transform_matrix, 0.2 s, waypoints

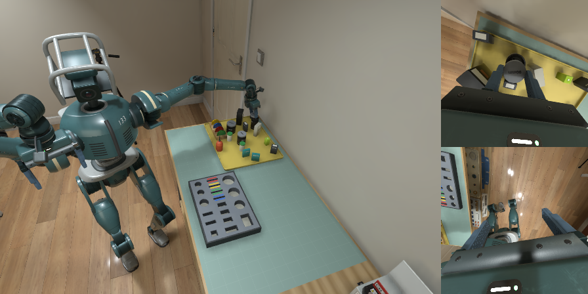R 355 -218 455, 0 0 -100, 0 -100 0, 110. L 197 834 117, 7 23 -97, 96 -29 0, 45. Base. Camera 1002 -220 984, -54 52 -66, 68 73 2
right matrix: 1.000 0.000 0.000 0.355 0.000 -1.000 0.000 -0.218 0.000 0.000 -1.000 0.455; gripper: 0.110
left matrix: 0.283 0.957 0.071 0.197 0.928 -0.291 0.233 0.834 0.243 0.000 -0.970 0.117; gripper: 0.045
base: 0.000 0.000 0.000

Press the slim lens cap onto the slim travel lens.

left matrix: 0.283 0.956 0.071 0.199 0.928 -0.292 0.232 0.838 0.243 0.000 -0.970 0.115; gripper: 0.033
